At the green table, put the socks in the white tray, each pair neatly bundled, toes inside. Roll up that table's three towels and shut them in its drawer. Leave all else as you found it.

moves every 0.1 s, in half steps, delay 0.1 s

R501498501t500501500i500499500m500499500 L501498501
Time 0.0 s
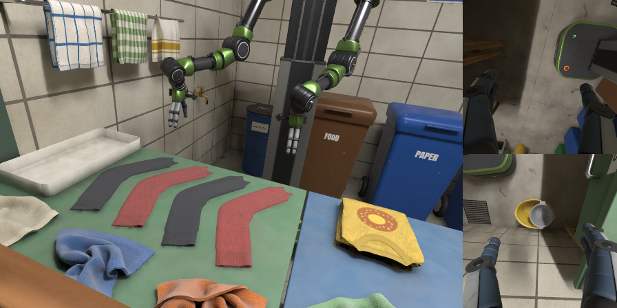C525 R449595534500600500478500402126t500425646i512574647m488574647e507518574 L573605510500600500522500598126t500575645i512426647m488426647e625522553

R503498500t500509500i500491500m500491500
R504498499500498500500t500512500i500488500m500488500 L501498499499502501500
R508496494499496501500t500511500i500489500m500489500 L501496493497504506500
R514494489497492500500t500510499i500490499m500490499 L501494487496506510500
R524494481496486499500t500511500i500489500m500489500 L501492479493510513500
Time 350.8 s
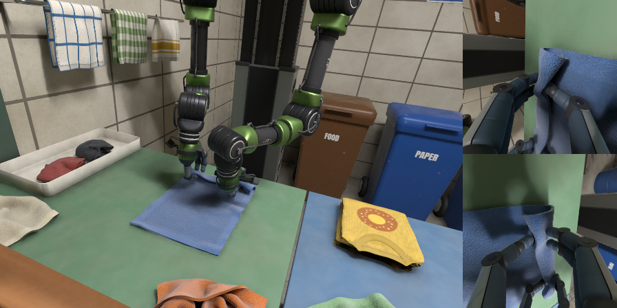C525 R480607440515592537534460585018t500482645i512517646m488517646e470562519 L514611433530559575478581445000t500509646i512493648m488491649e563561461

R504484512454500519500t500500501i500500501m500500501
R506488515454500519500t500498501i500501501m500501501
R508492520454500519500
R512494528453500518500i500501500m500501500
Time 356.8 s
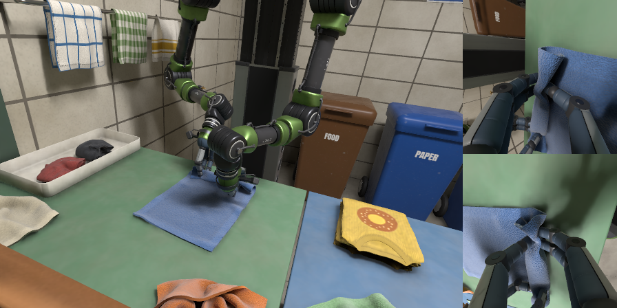C525 R483612449491597477536524590005t500485646i512507647m488507647e445551547 L514610433530559575478581445000t500509646i512493648m488491649e563561461

Rt500490500i500517500m500517500
Rt500490500m500514499
Rt500496500i500506500m500506500
hold
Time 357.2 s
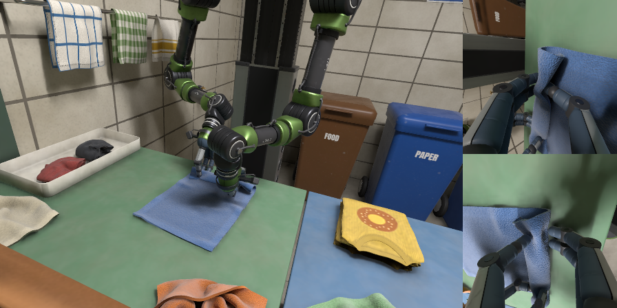C525 R483612449491597477536524590031t500475645i512523647m488523646e445551547 L514610433530559575478581445000t500509646i512493648m488491649e563561461

Rt500501500
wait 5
R502498504
hold
hold
hold
R500492500502500499500
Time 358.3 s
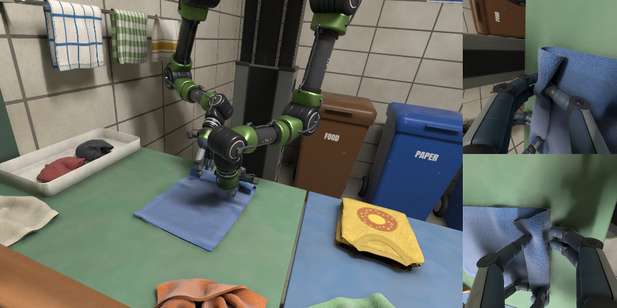C525 R483612449491597477536524590030t500476645i512523646m488523646e445551547 L514610433530559575478581445000t500509646i512493648m488491649e563561461

R499482498504500498500
R498468496507500496500
R495458496512500496500
R489454497513500495500
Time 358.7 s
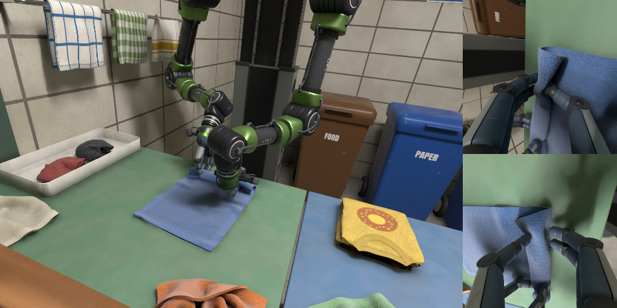C525 R483608449493598481536521591030t500476645i512523646m488523646e447552548 L514610433530559575478581445000t500509646i512493648m488491649e563561461

R484454499513500495500
R475458504515500494500
R468462508515500494500
R467470510513500495500
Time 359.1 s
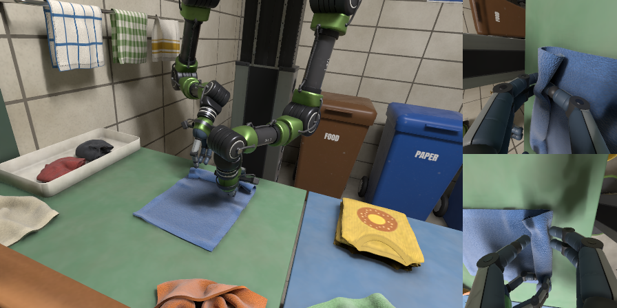C525 R479601449496599489537512592030t500476645i512523646m488523646e453552550 L514610433530559575478581445000t500509646i512493648m488491649e563561461

R472478510509500495500
hold
hold
hold
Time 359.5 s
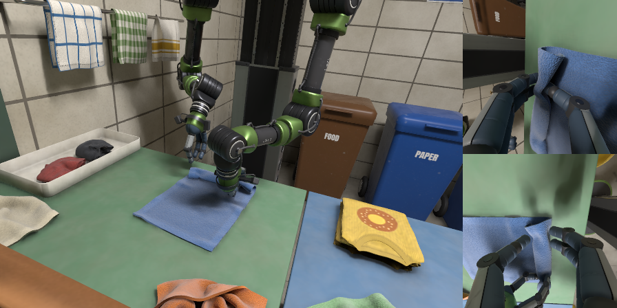C525 R476598450498600493537507593030t500476645i512523646m488523646e458552552 L514610433530559575478581445000t500509646i512493648m488491649e563561461

hold
Lt500488494m500513494
Lt500493496i500506496m500508495
Lt500503498i500496498m500498497
Lt500509500i500490499m500491498
Lt500511501i500489500m500490499
Lt500509501
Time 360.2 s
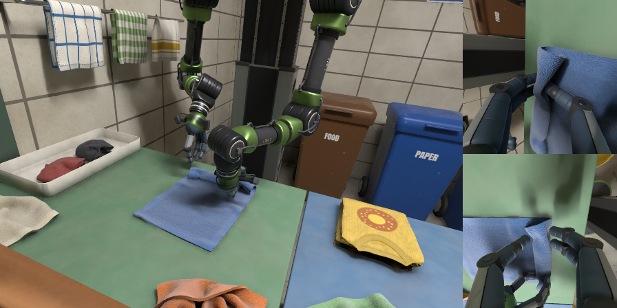C525 R476598450498600493537507593030t500476645i512523646m488523646e458552552 L514610433530559575478581445009t500514645i512487646m488487646e563561461

Lt500504500i500496500m500496500
Li500499500
Lt500503501
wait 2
R499498498t500501500i500499500m500499500 L500498500498500501500t500508501i500496500m500496500
R496496493t500505498i500497499m500496499 L501496497496500502500t500509501
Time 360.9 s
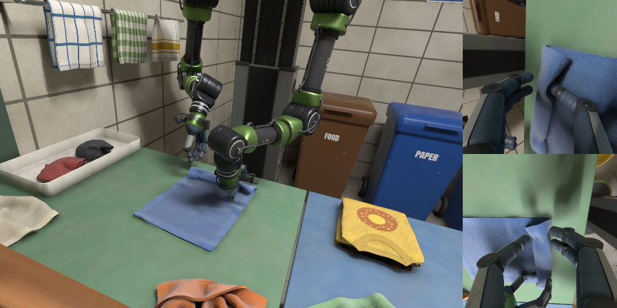C525 R476598450498600493537507593030t500476645i512523646m488523646e458552552 L514610433530559575478581445021t500519645i512481647m488481646e563561461

R489492479503500501500t500501500i500499500m500499500 L497490490489500506500t500509501i500497500
R482490464503502501500t500505499i500496499m500496499 L495484482481500507500t500508501
R474486446t500500501i500500501m500499500 L493476470472500512500t500507501
R470484432502504499500t500498501m500501501 L490468458466500513500
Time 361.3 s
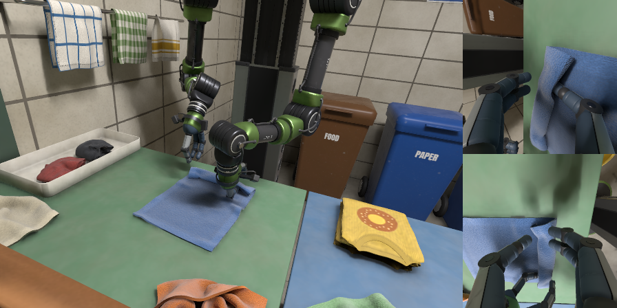C525 R473597446498600494538506592023t500480644i512520646m488520646e462555548 L513608430528567569475575438032t500527646i512478647m488478646e564562462

R465484424502504499500m500502501 L486458447461502516500t500499500
R460486419502504499500 L483452437457502518500t500496500
R460490419502504499500 L479448425456504518500t500495500
R460492417502504499500 L477448417456506518500
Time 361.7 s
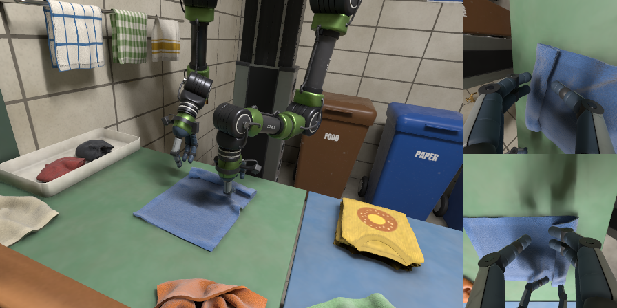C525 R467595433498600496540505592027t500477645i512522647m488522647e469559535 L510602420521583552468556424030t500525646i512478647m488478646e565562463

R461496416502506499500 L476454409457506518500
R461498416502506499500 L474462406459506517500
R462502418502506499500 L473476404461506516500
R462506418503506501500 L472488402464506517500
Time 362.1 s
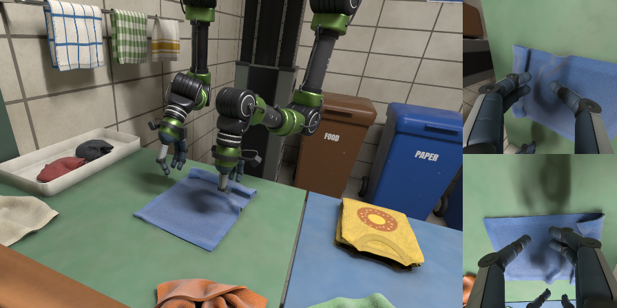C525 R461595419499600497543503590028t500477646i512522647m488522647e471562520 L506596404514594531461534414028t500523646i512478647m488478646e563561460

R462512418 L469500401465506516500
R463518420502506499500 L467510398467506515500
R463524420502506499500 L466520396469506514500
R465526424502506499500 L466528396472506515500
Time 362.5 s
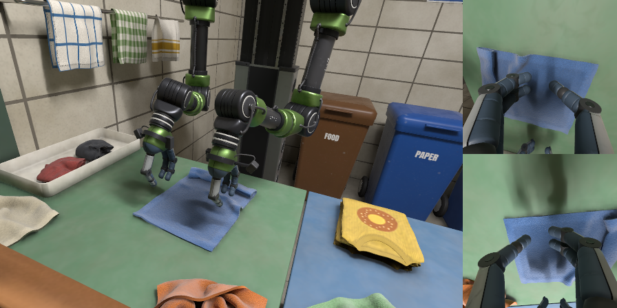C525 R455598406500600499545501589028t500477646i512522647m488522647e470562506 L500597387507599513456515411028t500523646i512478647m488478646e561561457

R470526432 L469532406477504512500
R476522445500504500500 L474530419480504510500
R483516462 L482522444486502507500
R490510476 L489514465
